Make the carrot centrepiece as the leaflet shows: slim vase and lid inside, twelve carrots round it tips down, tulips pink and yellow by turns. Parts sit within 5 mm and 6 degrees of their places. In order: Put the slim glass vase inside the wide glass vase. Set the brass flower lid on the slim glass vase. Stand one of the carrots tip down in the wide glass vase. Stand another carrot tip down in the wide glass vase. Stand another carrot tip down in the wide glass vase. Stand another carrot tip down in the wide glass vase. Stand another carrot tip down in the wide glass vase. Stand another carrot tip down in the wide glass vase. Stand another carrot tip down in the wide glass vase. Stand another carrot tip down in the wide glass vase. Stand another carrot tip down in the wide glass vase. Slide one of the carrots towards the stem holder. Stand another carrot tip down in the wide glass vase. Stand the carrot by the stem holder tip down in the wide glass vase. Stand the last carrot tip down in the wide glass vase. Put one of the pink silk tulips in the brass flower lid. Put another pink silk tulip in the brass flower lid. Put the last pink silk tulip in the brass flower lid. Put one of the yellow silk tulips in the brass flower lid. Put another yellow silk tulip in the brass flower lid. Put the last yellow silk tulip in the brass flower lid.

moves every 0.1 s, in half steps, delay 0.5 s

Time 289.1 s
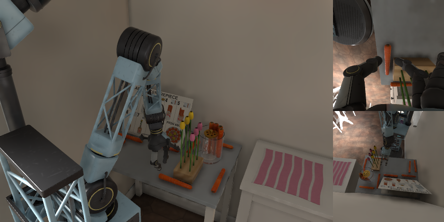C531 R497745527514599492548501588033t500471676i530624657m500527678r470625657e480577472

R500520498t500499500m500502500
R501540496500498500500
R500550498
R500546500t500499500
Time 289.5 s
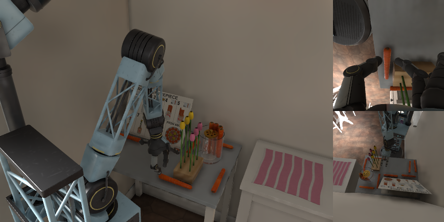C531 R497750528515598491547500588033t500471676i530624657m500527678r470625657e482580478

R500536500
R500524500
R500510498
hold
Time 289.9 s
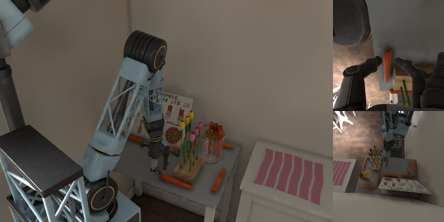C531 R498755527515598491547501589035t500470676i530624657m500528678r470625657e483582481

R500504500
hold
Rt500500501m500499501
R502504500t500504501m500496501
